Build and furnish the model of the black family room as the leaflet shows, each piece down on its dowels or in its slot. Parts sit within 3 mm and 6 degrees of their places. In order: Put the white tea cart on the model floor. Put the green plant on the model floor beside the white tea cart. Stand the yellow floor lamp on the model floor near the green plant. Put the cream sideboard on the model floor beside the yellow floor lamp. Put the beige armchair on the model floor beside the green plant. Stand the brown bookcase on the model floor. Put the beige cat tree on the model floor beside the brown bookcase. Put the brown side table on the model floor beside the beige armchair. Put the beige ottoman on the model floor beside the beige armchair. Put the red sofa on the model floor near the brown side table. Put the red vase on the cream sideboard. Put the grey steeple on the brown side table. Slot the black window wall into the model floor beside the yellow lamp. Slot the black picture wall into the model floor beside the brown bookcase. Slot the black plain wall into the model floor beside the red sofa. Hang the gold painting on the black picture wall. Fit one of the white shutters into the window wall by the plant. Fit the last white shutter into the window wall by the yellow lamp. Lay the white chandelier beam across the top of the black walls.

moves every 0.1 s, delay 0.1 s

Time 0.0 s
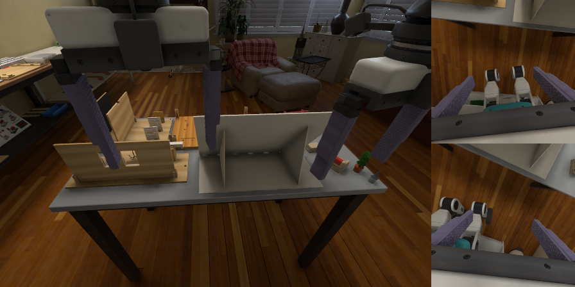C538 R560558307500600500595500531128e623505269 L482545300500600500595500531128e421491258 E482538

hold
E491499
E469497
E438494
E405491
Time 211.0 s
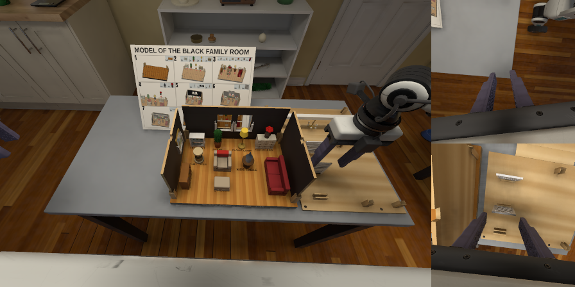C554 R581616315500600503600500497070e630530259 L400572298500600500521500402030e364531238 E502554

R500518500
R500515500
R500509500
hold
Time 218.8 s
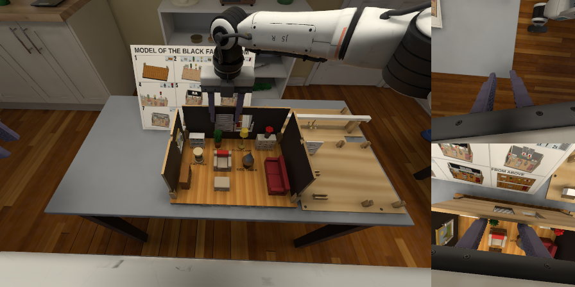C554 R508606349500600504600500498064e566527301 L400572298500600500521500402030e364531237 E502554

R516475493
R529480493500500500506e530484493
R540486493e538486490
R548489492
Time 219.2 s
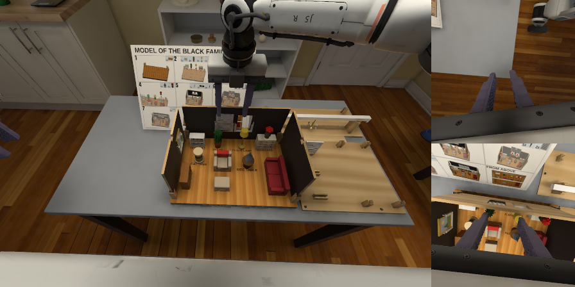C554 R517596346500600505600500498066e579519298 L400573298500600500521500402030e364531237 E502554

R555489491499500500500
R559488490
R560488490
R560488490
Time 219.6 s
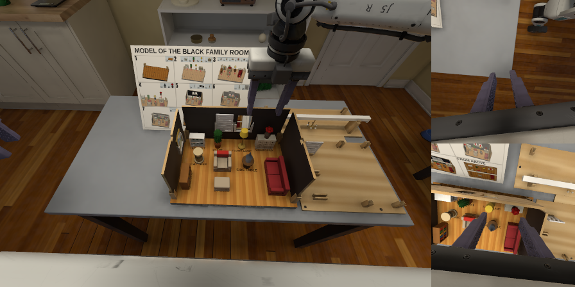C554 R538592343500600505600500498070e595517292 L400573298500600500521500402030e364531237 E502554

R560488489499501500500e539496470
R560489490
R559495490
R553505491
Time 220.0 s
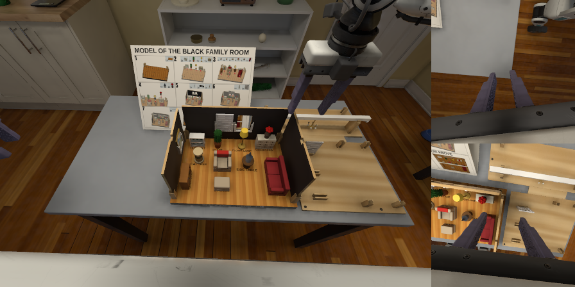C554 R568586338499600505600501497070e617517275 L400573298500600500521500402030e364531237 E502554

R537522494499500499500
R520535496
R508538499
R502536500e500509502
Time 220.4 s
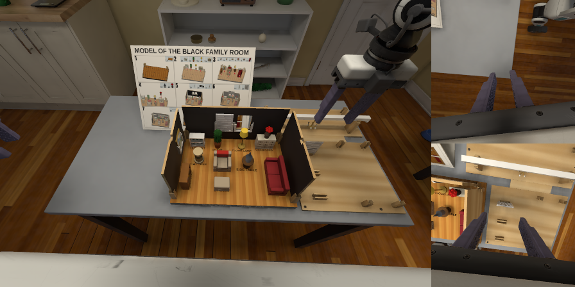C554 R582597335500600504600500497070e623524270 L400573298500600500521500402030e364531237 E502554

R500534500
R500532500
R500530500
R500524500
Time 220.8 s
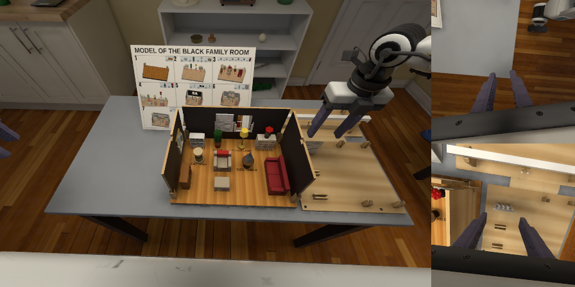C554 R582610335500600503600500497070e622527272 L400573298500600500521500402030e364531237 E502554

R499512500
R500503500
hold
R500500500
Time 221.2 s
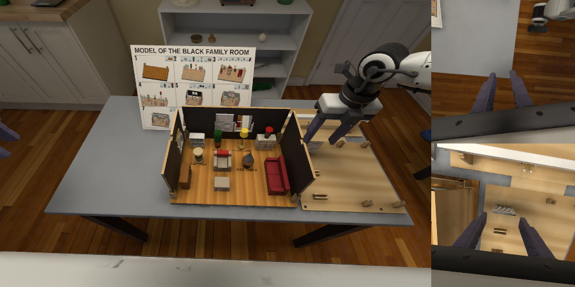C554 R582616335500600504600500497070e622529272 L400573298500600500521500402030e364531237 E502554

R500502500
R500507500
R501511500
R501512500
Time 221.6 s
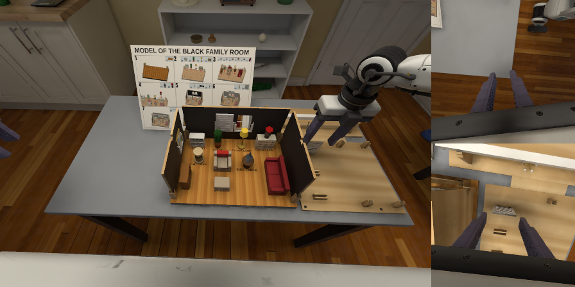C554 R582619335500600504600500497070e621530273 L400573298500600500521500402030e364531237 E502554

R500510500
hold
hold
R500500501500500500481
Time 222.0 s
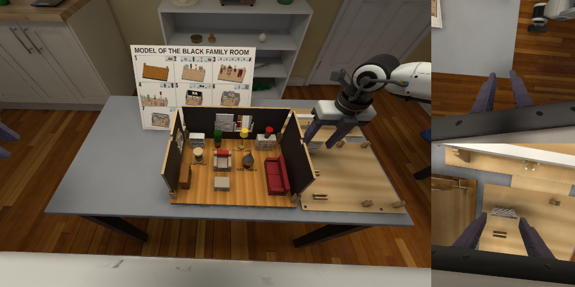C554 R582622335500600504600500497070e621531273 L400573298500600500521500402030e364531237 E502554

hold
R500500500
hold
hold
hold
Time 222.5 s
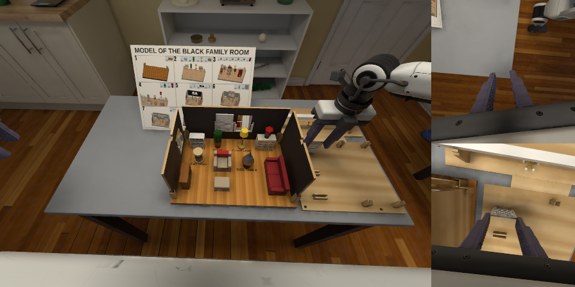C554 R582622336500600504600500497055e621532273 L400573298500600500521500402030e364531237 E502554

R500486500
R500472500
R500466500
R500466500e502484495
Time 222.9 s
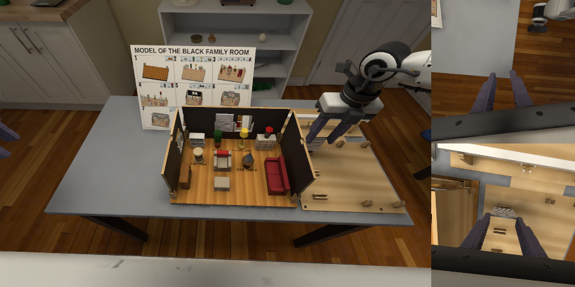C554 R582614336500600504600500497055e622529272 L400573298500600500521500402030e364531237 E502554

R500466500
R500466500
R500467500
R500467500
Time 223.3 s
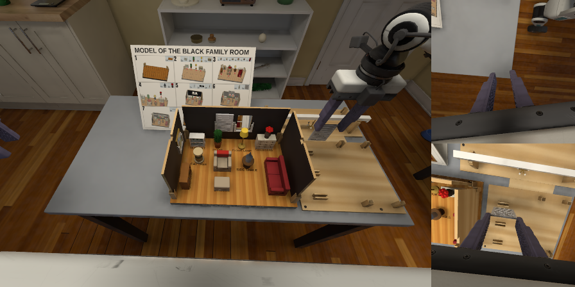C554 R582597336500600504600500497055e623522270 L400573298500600500521500402030e364531237 E502554

R500466500
R500466500
R500466500
R499465500
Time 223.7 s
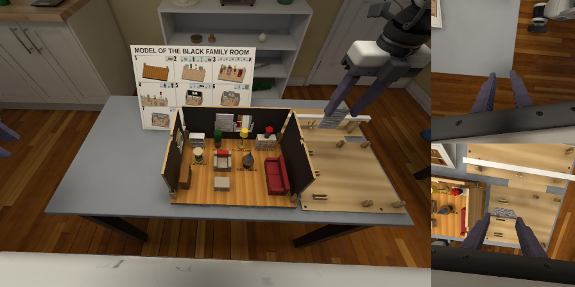C554 R582584335500600504600500497055e622519269 L400573298500600500521500402030e364531237 E502554

R493463501e492482503
R484463504
R467472508
R451484511
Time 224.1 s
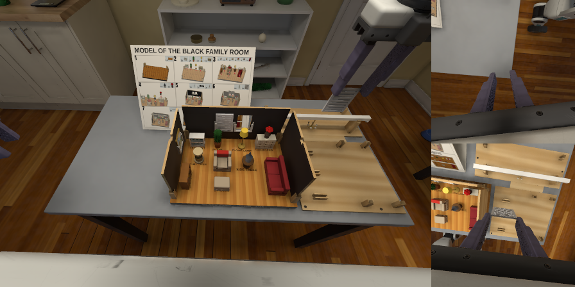C554 R577568337500600504600500497055e619512271 L400572298500600500521500402030e364531238 E502554

R442495513
R439501514
R438504514500500501500e457494528
R439505514e455495525
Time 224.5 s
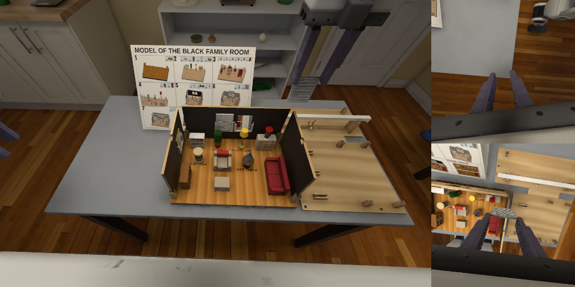C554 R551566342501600503600500497055e604508283 L400572298500600500521500402030e364531237 E502554

R442510513e455500523
R449516512
R464526509
R479534505500500501500
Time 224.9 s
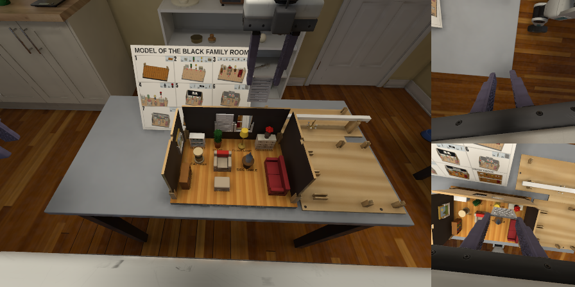C554 R526573347500600502600500497055e581509295 L400573298500600500521500402030e364531237 E502554

R492536503
R498534501
R500531500
R501527499
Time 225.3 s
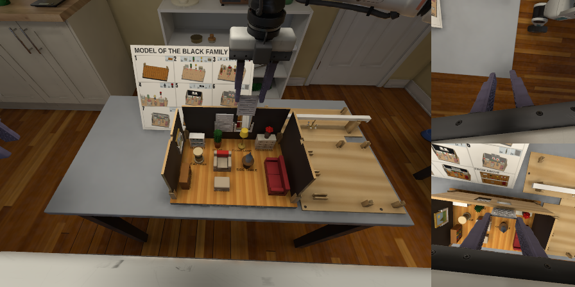C554 R524587348500600502600500497055e580515297 L400573298500600500521500402030e364531237 E502554

R501516500
hold
R500500500
hold
hold
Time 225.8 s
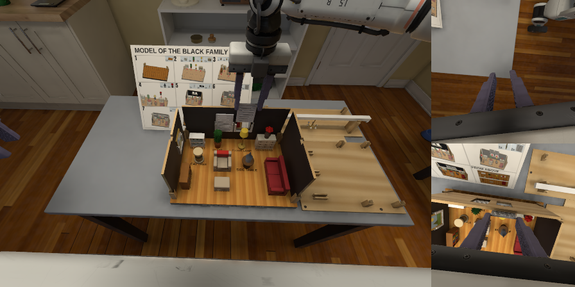C554 R524593348499600502600501497055e581518297 L400573298500600500521500402030e364531237 E502554

R500500500501500500500
R500501500502500500500
R500502500502500499500
R500502501502500499500
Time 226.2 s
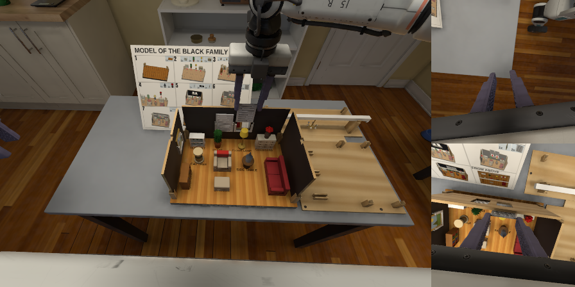C554 R524593348500600504600500497055e581518297 L400573298500600500521500402030e364531237 E502554

R500501501502500500500
R500501500503500500500
R500502500
R500503500501500500500
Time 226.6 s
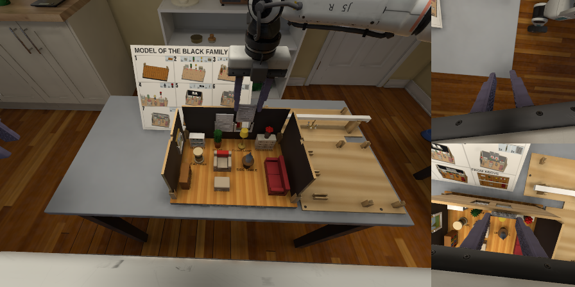C554 R524594348500600508600500497055e582518297 L400573298500600500521500402030e364531237 E502554

R500505500
R500506500
R500506500
R500506500
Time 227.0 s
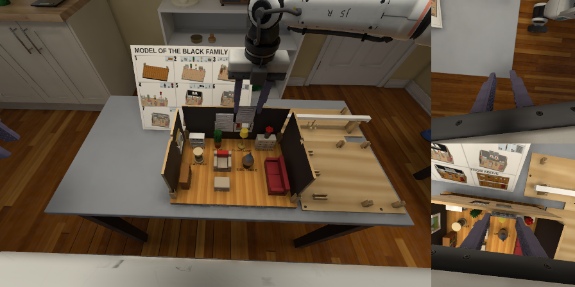C554 R524596348500600508600500497055e582519297 L400573298500600500521500402030e364531237 E502554

R500506500
R500505500
R500505500
R500505501499500500500
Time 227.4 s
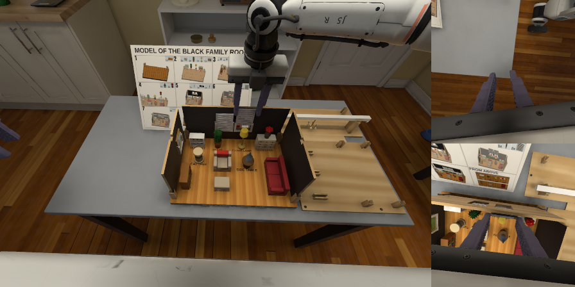C554 R524598348500600508600500497055e582520297 L400573298500600500521500402030e364531237 E502554

R500505501498500500500
R500506501498500500500
R500506501
R500505500499500500500e497500501
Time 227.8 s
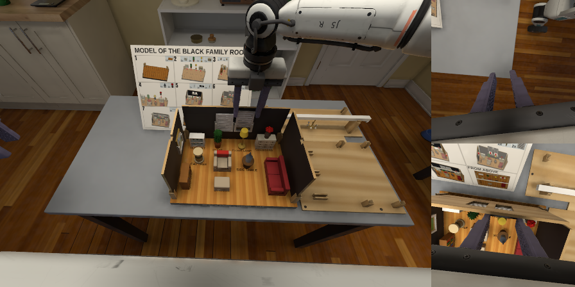C554 R524601349500600506600500497055e581522298 L400573298500600500521500402030e364531237 E502554

R500505500
R500504500
R500503500
hold
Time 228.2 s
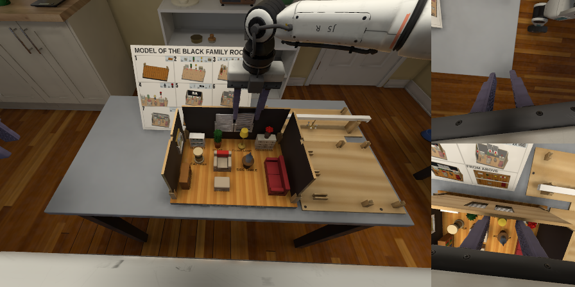C554 R524603349500600505600500497055e581522298 L400573298500600500521500402030e364531237 E502554

R500501500499500500500
hold
hold
R500501500500500500510
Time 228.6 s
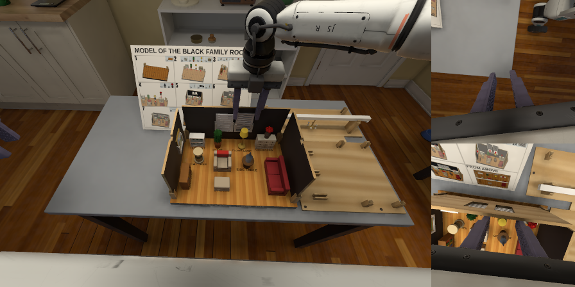C554 R524603349500600505600500497055e580522298 L400573298500600500521500402030e364531237 E502554

R500501500500500500509
hold
hold
hold
hold
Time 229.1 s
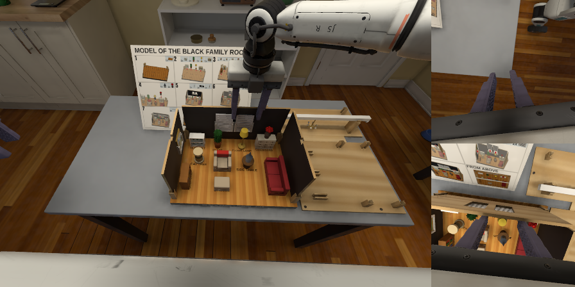C554 R524603349500600505600500497064e581522298 L400573298500600500521500402030e364531237 E502554

R501497499
R501485496
R502474495
R509471498500504500500
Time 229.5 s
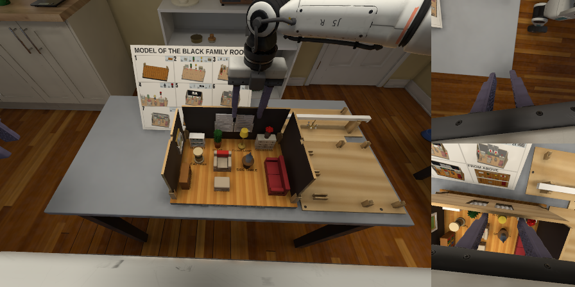C554 R524597347500600505600500497064e582519297 L400573298500600500521500402030e364531237 E502554

R519475504500509500500
R531485509499516500500
R541493512499522500466
R548499514499528500500
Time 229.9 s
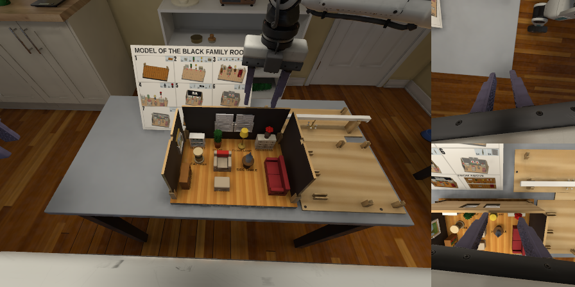C554 R534590350501600504598500479064e586516295 L400573298500600500521500402030e364531237 E502554

R549501515499532500500e516500493
R548502514499533500500e514500493
R547502514499534500500e513502493
R547502513500534500500e512504495
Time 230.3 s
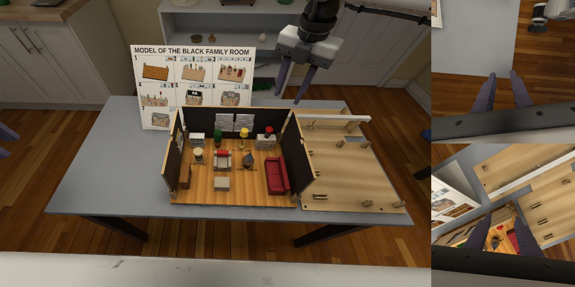C554 R556590356501600502577500436039e594517292 L400572298500600500521500402030e364531237 E502554

R547502513500533500500e509503496
R547502514500533501500
R548504515500533501500
R549511515500531500500
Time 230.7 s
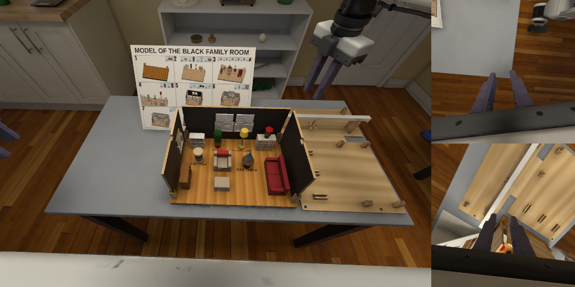C554 R577591363500600501534500406030e598519290 L400573298500600500521500402030e364531237 E502554

R544518514500527500500
R531528509500519500500
R517534505501511500500
R506536503501504499500
